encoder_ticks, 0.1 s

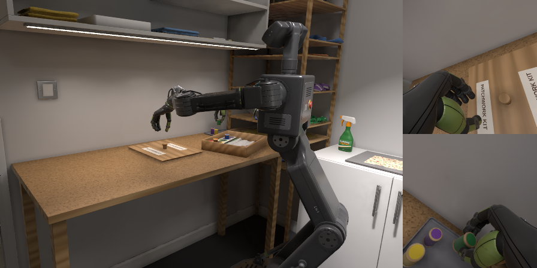R joints 38 40 4 68 31 -64 -1, 603 -556 101, 17 -6 -98, 94 -30 18, 24, tips 15 27 124, 24 66 125, 7 66 125, -10 42 57, -22 42 51. L joints 80 17 -79 73 47 -76 62, 640 57 136, 0 0 -100, -100 -8 0, 31, tips 15 -24 124, 21 -70 125, 4 -70 126, -13 -70 122, -27 -72 109. Torso joints 464. Base. Camera -270 1279 453, 47 -85 -22, -87 -49 3
2478,2507,2096,2817,2396,1318,2036,24,15,27,124,24,66,125,7,66,125,-10,42,57,-22,42,51,2962,2242,1145,2879,2577,1188,2756,31,15,-24,124,21,-70,125,4,-70,126,-13,-70,122,-27,-72,109,464,0,0,2048

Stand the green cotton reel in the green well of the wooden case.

2432,2513,2111,2920,2403,1264,2069,9,15,37,122,24,62,124,6,60,123,-11,43,56,-21,41,52,2962,2242,1145,2879,2577,1188,2756,31,15,-24,124,21,-70,125,4,-70,126,-13,-70,122,-27,-73,109,464,0,0,2048
